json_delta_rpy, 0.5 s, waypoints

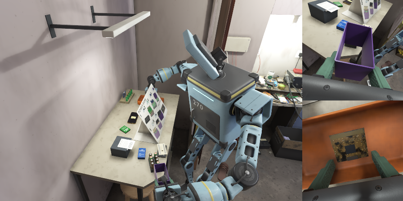R 123 -645 24, 2 0 -100, 73 -68 1, 79. L 530 207 143, -27 -82 -50, -95 32 -1, 59. Base. Camera 833 641 973, -40 -73 -55, -87 49 -1

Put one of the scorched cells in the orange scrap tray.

{"right": {"position": {"x": 7.5, "y": -0.8, "z": 59.7}, "rotation": {"roll": 0.0, "pitch": 0.3, "yaw": 0.2}}, "left": {"position": {"x": 0.1, "y": 0.0, "z": -0.1}, "rotation": {"roll": -0.1, "pitch": 0.0, "yaw": 0.0}, "grip": 0.45}, "base": {"forward": 0.1, "left": 0.0, "turn_left": 0.0}}
